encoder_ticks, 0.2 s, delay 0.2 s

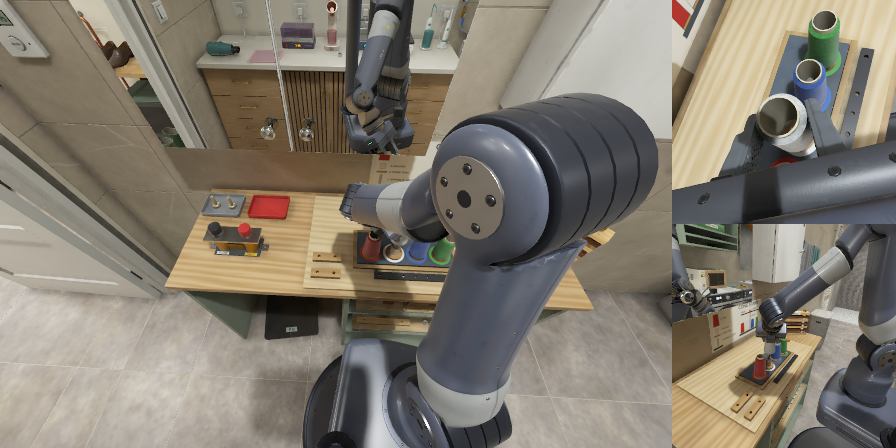R joints -35 26 109 -53 56 -61, 444 86 175, 43 -51 -75, -76 -65 1, 41. Torso joints 481. Base. Camera 13 171 718, 58 14 -80, 23 -97 0
1654,2339,3283,1440,2680,1359,41,481,0,0,2048

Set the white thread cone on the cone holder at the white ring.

1658,2359,3286,1429,2663,1376,37,481,0,0,2048
